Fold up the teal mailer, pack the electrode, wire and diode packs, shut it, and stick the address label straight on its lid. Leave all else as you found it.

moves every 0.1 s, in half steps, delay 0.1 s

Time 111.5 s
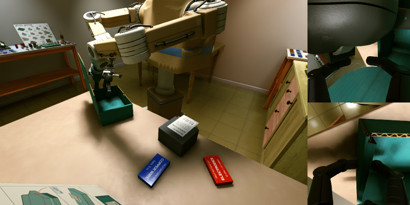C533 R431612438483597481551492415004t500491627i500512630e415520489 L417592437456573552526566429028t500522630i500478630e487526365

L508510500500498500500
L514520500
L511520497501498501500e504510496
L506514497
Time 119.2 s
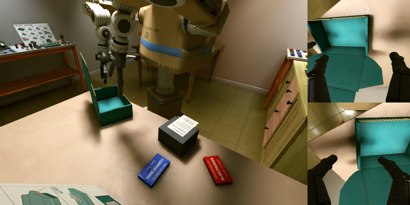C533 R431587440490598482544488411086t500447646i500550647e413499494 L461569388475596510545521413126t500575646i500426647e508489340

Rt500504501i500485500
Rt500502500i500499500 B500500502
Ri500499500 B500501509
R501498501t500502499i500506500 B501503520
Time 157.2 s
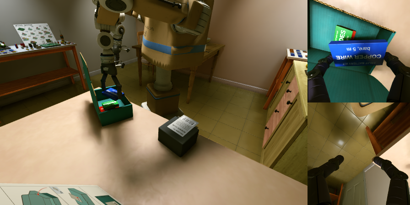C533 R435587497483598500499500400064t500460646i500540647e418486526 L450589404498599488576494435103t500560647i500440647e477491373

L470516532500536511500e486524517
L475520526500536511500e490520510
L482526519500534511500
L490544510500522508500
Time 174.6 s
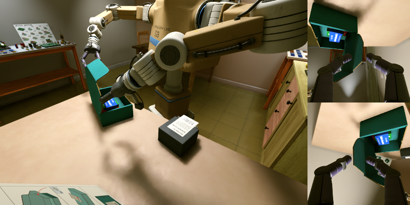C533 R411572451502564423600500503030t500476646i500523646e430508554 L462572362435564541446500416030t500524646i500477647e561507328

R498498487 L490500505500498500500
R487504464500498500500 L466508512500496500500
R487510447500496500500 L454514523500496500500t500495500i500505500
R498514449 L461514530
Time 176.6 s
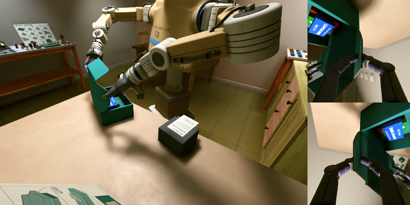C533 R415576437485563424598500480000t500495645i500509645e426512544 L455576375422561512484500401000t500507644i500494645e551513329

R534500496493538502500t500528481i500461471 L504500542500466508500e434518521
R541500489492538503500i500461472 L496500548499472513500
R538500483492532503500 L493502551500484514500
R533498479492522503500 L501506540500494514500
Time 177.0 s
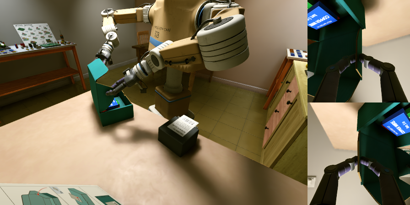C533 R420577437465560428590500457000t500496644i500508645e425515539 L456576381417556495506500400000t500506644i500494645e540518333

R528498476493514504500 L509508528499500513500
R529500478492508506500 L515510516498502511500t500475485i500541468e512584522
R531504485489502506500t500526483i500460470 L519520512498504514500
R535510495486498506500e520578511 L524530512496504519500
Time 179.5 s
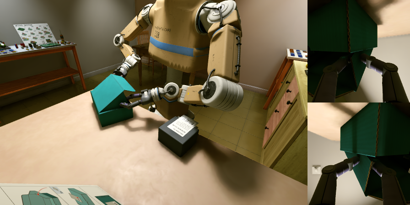C533 R437596440455531416588500453005t500494643i500515646e441555540 L467596391405531500500500400006t500510643i500488647e553556345

R517500511t500485502i500508500 L517500511t500517501i500485500
R543502527t500480503 L543502527t500532502i500476500e542530520
R537496554503498494500t500485502 L564496505497504497500i500479500e575506496
R503488582509498487500t500495501 L575490461493514493500t500511501
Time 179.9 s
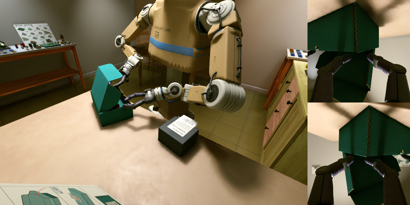C533 R443597443456532416588500453027t500478645i500521647e443557542 L472597394405532501499500400044t500533645i500472647e557558347

R458482571515496478500 L556474440488524489500
R428480533519494471500e454368561 L524458451487530488500t500497501
R412484497522494468500t500501500 L499446466487532485500
R410492479523496470500 L491442475485532484500
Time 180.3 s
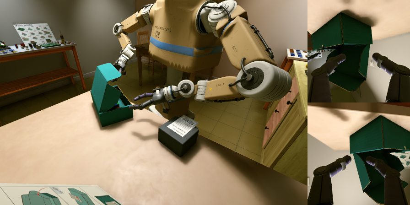C533 R433594454465548419589490455030t500476646i500523647e438538556 L481590384409539513482493402057t500537646i500464647e572541335

R410496465524496468500 L487436482484534482500
R418502456526496469500 L481436491484534482500
R421504450527496468500 L474434495484534482500
R423504450526496467500e465458394 L472434495485532481500
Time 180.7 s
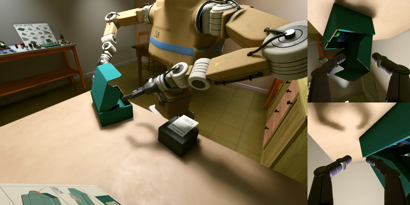C533 R415595446481566428587477456030t500477646i500523647e429521548 L477578382419552529458485410056t500537646i500464647e575521329

R437506447524498468500e475468386 L470434497485532481500
R454510438526496469500 L469432498484532482500
R482514431523496472500 L462434511484532482500
R510516425519498474500 L450438527484532482500
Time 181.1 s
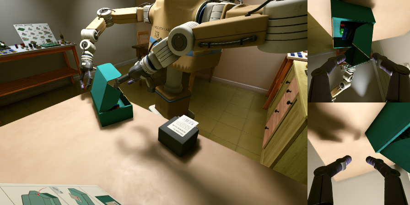C533 R403598433500581441581465453030t500477646i500523647e423515525 L471565381435565540437483424056t500537646i500464647e566507328

R532520425516498480500 L441448546485530484500e381430528
R546518428514498483500 L435458560485526486500
R538512451508500488500 L440474573488520489500
R522504477 L441488590493516493500
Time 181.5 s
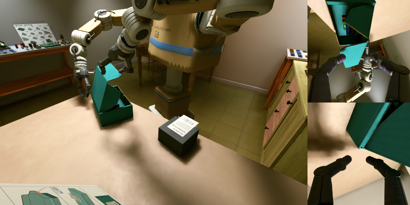C533 R410602417514585450576458451030t500477646i500523647e427517500 L458556391452576544421484441056t500537646i500464647e544494333

L442498597494512495500
L444502598494510495500
L459500574497508497500
L486498533
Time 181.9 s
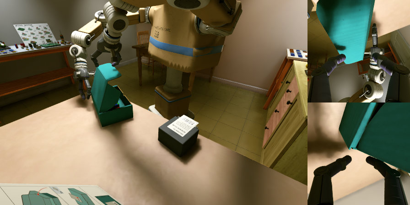C533 R411603416515586451576458450030t500477646i500523647e429518495 L446556411460580545415486449056t500537646i500464647e521489346

L502498507
L504498498
hold
R508500500 L490502510e486496515
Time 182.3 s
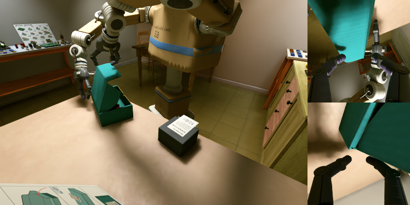C533 R411603416515586451576458450030t500477646i500523647e429518495 L445556413460580546415486450056t500537646i500464647e518489349

R518504495 L475510529500502500500e468502531
R522504491 L483520536
R522504491 L511532529
R521502492500502500500 L530540523499500501500
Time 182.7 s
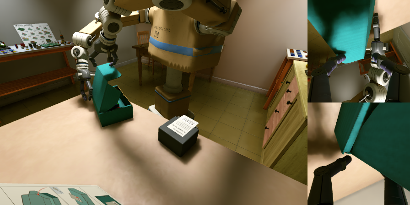C533 R413604415515586451576458450030t500477646i500523647e429519495 L442558417461580546414486451056t500537646i500464647e513490353

L539542520
L536546520500500500500
R503498503 L530548517
L520550511501500499500
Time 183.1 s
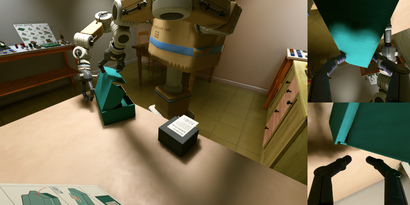C533 R416604414514586450575458449030t500477646i500523647e429519495 L448568422461580546414486451055t500537646i500465647e513495352

L514562505501500496500
L500566497t500497500i500499500
L480550489t500497500i500508499
L478542488496500507500t500496499i500511498
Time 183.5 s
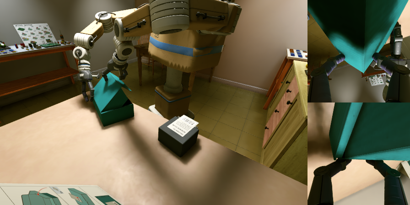C533 R416604414514586450575458449030t500477646i500523646e429519494 L450579423462580546414487451058t500537646i500462647e512503352

L488536492488500519500t500499500i500514498
L500538497483498527500t500503501i500512499e497524503
Ri500504501 L507542498481496532500
L507538498484496526500t500507502i500512498
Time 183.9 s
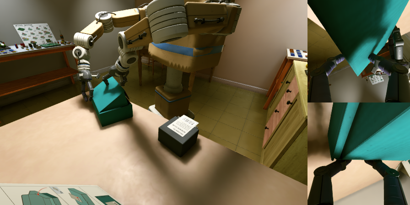C533 R415604413514586450575458449026t500477646i500520646e429519494 L448588423450577540417470453050t500528644i500462647e511509352

Ri500505501 L504530498489498517500t500508502i500510499
Ri500506501 L504528496494498503500i500507500
Ri500507501 L503524494502498489500t500504502i500503501
Ri500508501 L500520494509498478500t500502502
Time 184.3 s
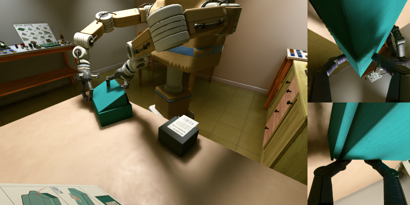C533 R415604413514586450575458448026t500477646i500519646e429520494 L450590424442573536421459455051t500535644i500467646e511514352

Ri500509501 L500520494510498474500t500502502i500500501
L503522494512500470500t500501501i500501500
Ri500509501 L506524497516500463500t500501500
L510530498517500461500t500502500i500499499
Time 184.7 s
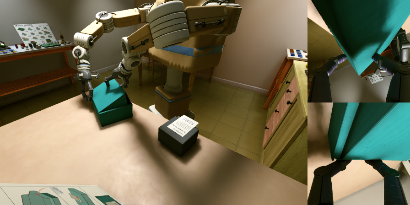C533 R415604413514586450575458448027t500477646i500520646e429520494 L450589424452577543416475452053t500536644i500466647e511512352

Ri500510502 L514536500516500463500t500504501i500496499
L517538502513500466500t500510503i500486500
L519546504512500467500t500512504
L519548504510500471500t500509504
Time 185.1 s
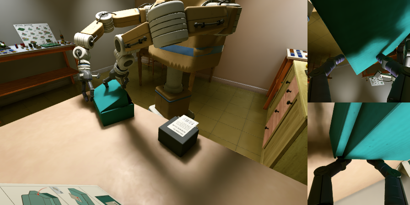C533 R416604414514586450575458449032t500477646i500525647e429520494 L451590424464579550414492450072t500548643i500459646e511512352

Ri500505501 L519552504509500473500t500505504
Ri500501500 L507512507508500486500
Ri500499500 Lt500500501
Lt500498501
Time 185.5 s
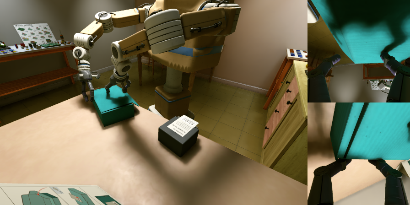C533 R416604414514586450575458449035t500477646i500528648e429520494 L453596425472580553413503450086t500555647i500453646e510515354

Ri500499499 Lt500496501
Rt500498500i500501499 Lt500495500i500502500
R482492522494494503500t500486500i500514499 L507494501t500484499i500511500
R448484553486484506500t500474500i500530498 L511472502
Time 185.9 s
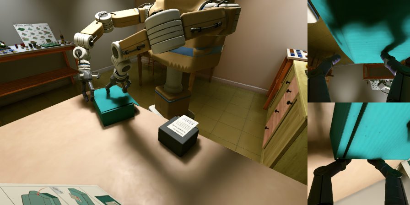C533 R416604414515585450575458450035t500475646i500527647e429519494 L454596425473580553413504450084t500554647i500454646e510515354

R434478570479478508500t500466500i500535499 L512458508500500497500i500505500
R443478573476476508500t500468500i500530499 L513460509499500504500t500495500i500504500e503472494
R465482569473476508500t500480500i500517500 L514468508496500510500t500497500i500499500
R488484560473476508500 L514478505495500514500t500501500i500502500
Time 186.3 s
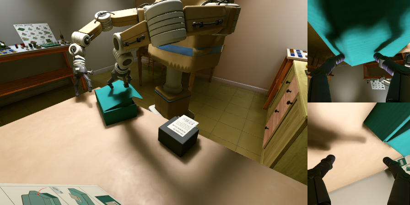C533 R403600427518578441584456469111t500436647i500564646e425519508 L456589426472580553414503450061t500539646i500462646e511511353

R499486557473474508500 L514480505493500516500t500496499i500509499
R505486554473474508500 L516480507493500516500t500494500i500511499
R513490545473474508500 L516482507495500517500t500492499i500511498
R525498532473474508500 L514482508495500517500t500501501i500496501
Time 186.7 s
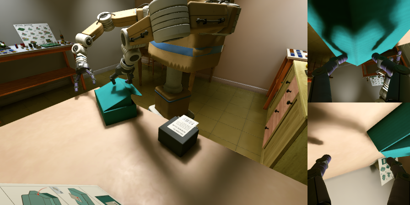C533 R403598439526567430591458494120t500432646i500568647e424521522 L458585427463579549414490450048t500535646i500470646e512508351

R537502521473474508500 L516482507493500516500i500492501
R542504517473474508500 L516482507493500516500
R542504517473474508500 L516482507495500517500t500501500
R542504517473474508500 L516482507495500517500
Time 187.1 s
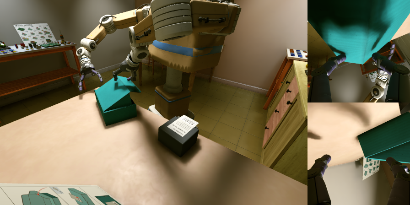C533 R409598443535556425592464517120t500432646i500568647e425525529 L460582429454577545416479451055t500536646i500465646e513507350

R538504506475474509500 L516484507493498516500
R534504490476476508500 L514484505493498516500
R532502478476478508500 L514482505495500517500
R529502475478478506500 L516482507495500517500
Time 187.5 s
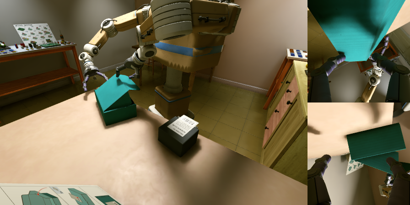C533 R418599444548543423588477542120t500432646i500568647e426530528 L463578430444572541420465451056t500537646i500464646e513507350

R523502481483484506500 L516482507493500516500
R514498491492492503500 L516482507493500516500
L511486505496498513500
hold
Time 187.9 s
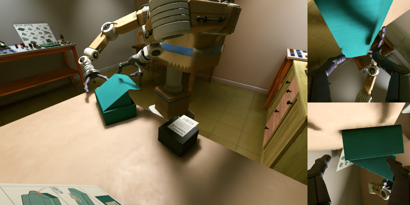C533 R421600441554537425583485553120t500432646i500568647e427535523 L466574431436566538425454453056t500537646i500464646e512507351

L504498501
R503498500
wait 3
R503494497 L504496498
hold
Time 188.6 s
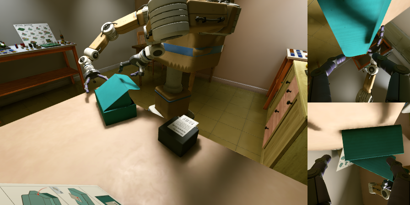C533 R421600441554537424584484553120t500432646i500568647e427535523 L466574432435565538426453453056t500537646i500464646e512507351

hold
hold
R523474508496504504500 L484456502505506486500e507434501
R543452516492506509500 L466420501508510471500
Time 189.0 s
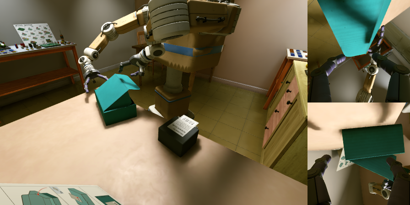C533 R421600440554537424584484553120t500432646i500568647e427535523 L466574431435565538426453453056t500537646i500464646e512507351

R552440521490508510500e493446575 L456420500507506466500
R551442515490506507500 L455444496506502467500
R544456494490504505500 L456460494506500470500
R537470475490502505500 L459466494506498473500
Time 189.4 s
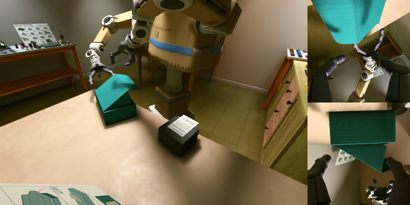C533 R430589444548535419587493549120t500432646i500568647e426525538 L457561432452576544415473454056t500537646i500464646e514489353

R531480461492500506500 L474478495504498481500
R526482458493500504500
R510472469498500496500
R494462483504500487500
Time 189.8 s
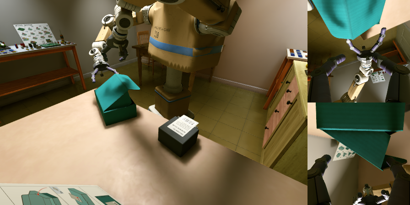C533 R436585436546532417588499548120t500432646i500568647e426525537 L451556431462580546413486452056t500537646i500464646e512486357

R481460488507500487500
R480464487505500491500
R477464484 L503498500
R481470488
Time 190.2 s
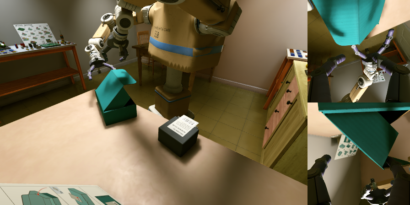C533 R433577433548531418587490548120t500432646i500568647e425522535 L451556431462580546413486452056t500537646i500464646e512486357

R504500504495500509500
R530534520489500520500
R538554527488500524500
R533560526487500523500
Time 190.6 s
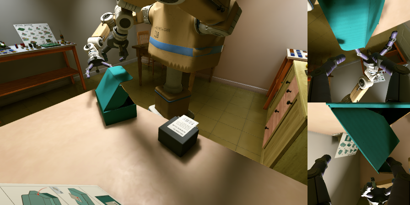C533 R433578434546531417588498548120t500432646i500568647e425522537 L451556431462580546413486452056t500537646i500464646e512486357

R522558518488500519500
R512546508492500514500
R504526501497500509500
R503508500499500504500
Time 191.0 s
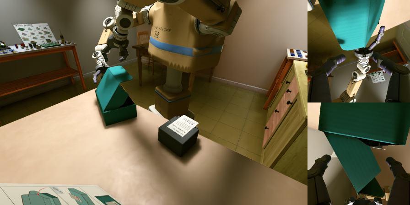C533 R437590437542530414587514548120t500432646i500568647e427529538 L451556431462580546413486452056t500537646i500464646e512486357

hold
R503496500
R500498497501500499500 L503498500
R487510488505500491500 L499508501
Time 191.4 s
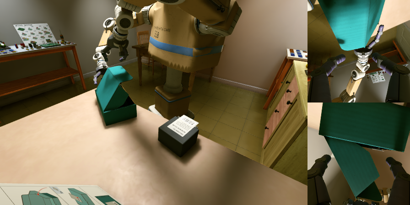C533 R437591437542530414586516548120t500432646i500568647e427530538 L451556431462580546413486452056t500537646i500464646e512486357

R475524482509500484500 L494518503
R481526485512500478500 L492522503
R491524492513502474500 L493522504
R500522497515502473500 L502526507
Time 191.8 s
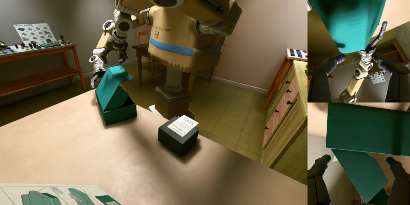C533 R433595435545531416587504549120t500432646i500568647e427533532 L450560431462580546413486453056t500537646i500464646e510489358

R503518500515500475500 L510530510
R503508500509500484500 L519534512
L523536511501498501500
R503498500 L524542512
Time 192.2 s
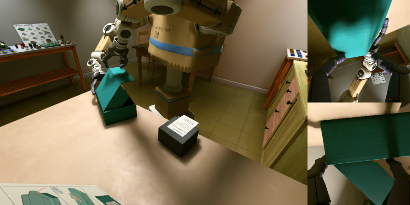C533 R433600435550530419587485548120t500432646i500568647e429537528 L451567433462580546413486453056t500537646i500464646e508493359

L520544508e493526502
L509544503501500499500i500501501
L494544495501500496500
L483544486501500496500
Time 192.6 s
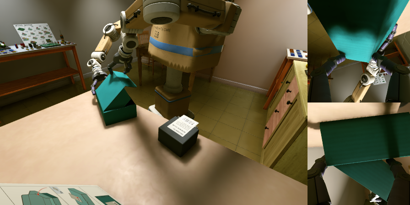C533 R433600435550530419587484547120t500431646i500568647e429538528 L454576435462580546413486452056t500536646i500463646e507499359

L477544481501500496500
Rt500504501i500503499 L472538477t500506502
Rt500506501 L471528478t500508503
Rt500507502i500505498 L481518485t500510503i500504499
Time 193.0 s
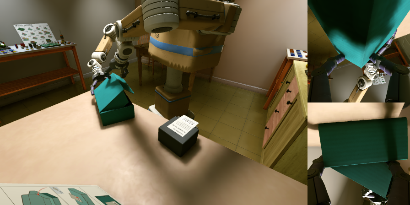C533 R433601435549530418587487547121t500427645i500564648e429538528 L449581433462579548413487452052t500530644i500462647e506504359

Rt500508502i500506498 Lt500511503
Rt500509503i500507498 Lt500512503i500505499
Ri500508498 L500510494t500512503i500506499
Rt500510503i500508497 Lt500513503
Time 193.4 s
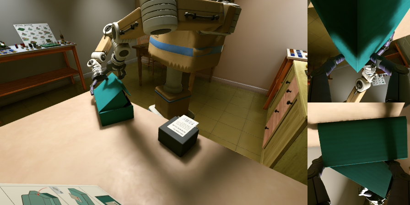C533 R432600435549530418587486547121t500427644i500565648e429538528 L447582432463580548413488452054t500532645i500462647e506505359

Rt500509502 L497506494500502500500t500507501
R504494501504498498500 L496500493t500496499i500505500
R499492504511490502500 L494500489499502501500t500493498
R490490510519484506500i500502499 L494500489499502501500
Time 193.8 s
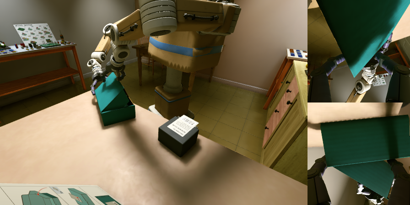C533 R433600435549531419587485547121t500433646i500571646e428537528 L446584431463580548413488453063t500543648i500464646e506506359

R483488512523480508500i500500499 L495498490
R488490510523480508500t500504501i500498500 L500500497497500503500
R493492507516488507500i500497501 L506512503492500514500
Ri500497502 L513526507488500524500i500505500
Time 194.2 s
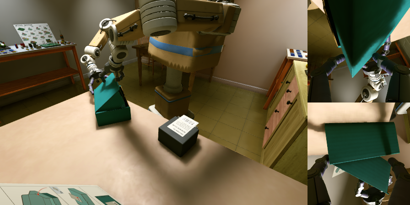C533 R429599437557545431581481555121t500434646i500571645e425529521 L444584430463580547412487454057t500537646i500464646e505506359

Rt500503501 L516530507484500529500
R506496500 L514528505484500529500
Rt500503501 L511524505487498529500
L510522504489498523500i500505500
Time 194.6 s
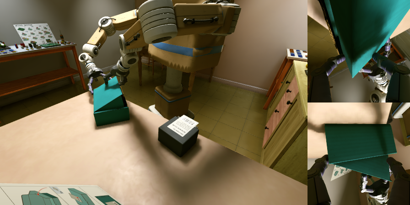C533 R429599438557547433581480556120t500432646i500569647e425527520 L447590431449576539416466457056t500537646i500464646e506511359

Rt500503501 L507512501492500514500
Le497502506
hold
hold
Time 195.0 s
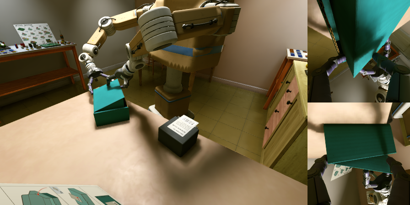C533 R429599438557547433581480556120t500431646i500568647e425527520 L448593431441572535421455459055t500537646i500465646e505515360

L503498494505506491500i500503500
L505496491511512480500
L505494489512514476500t500499500i500502500
L505494491510514474500t500505500i500497500
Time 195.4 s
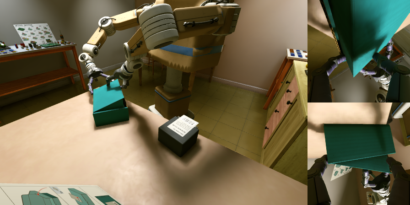C533 R429599438557547433581480556120t500431646i500568647e425527520 L448593431447575540416462461057t500538646i500464647e506513358

L510498495512510470500t500512500i500490500
L510498501513504466500t500514500i500488500
L511502502513500466500t500513500i500491500
L511504502512500470500t500509500
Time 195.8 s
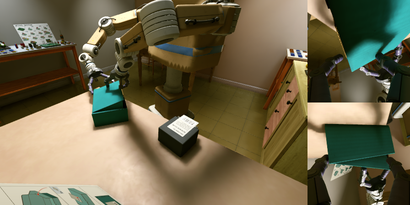C533 R429599437557547433581481556120t500432646i500568647e425527520 L450593430463579549409480464069t500544646i500458647e506511358

L511508502509500478500
L511510502508500483500
L511510502505500486500t500501500
Rt500501500 L511512502504500490500t500498500
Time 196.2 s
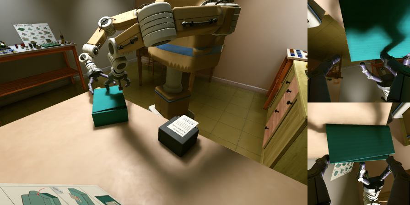C533 R429599438558547433581481556118t500433647i500568647e425527520 L452595431479581555407501463086t500555646i500452647e505513360

Rt500499500 L509508503503500494500t500496500
Rt500497499 Lt500495500
Lt500494501
Lt500494501
